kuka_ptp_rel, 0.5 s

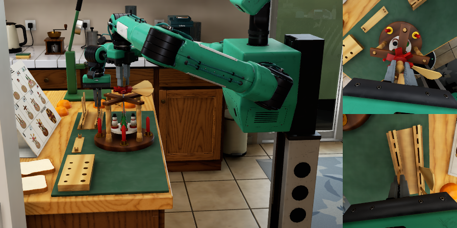R joints 93 42 -90 88 -88 92 138, 655 -244 85, 0 0 -100, 100 -1 0, 2. L joints 114 18 -94 93 112 -93 29, 545 3 236, 1 1 -100, -71 -70 -1, 20. Torso joints 647. Base. Camera 529 1628 632, -9 -95 -30, -100 10 1

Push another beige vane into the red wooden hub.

R: PTP_REL {A1 1.82, A2 0.88, A3 1.76, A4 1.48, A5 1.05, A6 0.88, A7 -1.76}
R: GRIP(0.3)
L: PTP_REL {A1 0.02, A2 -0.02, A3 0.02, A4 0.07, A5 0.01, A6 0.00, A7 0.09}
L: GRIP(9.6)
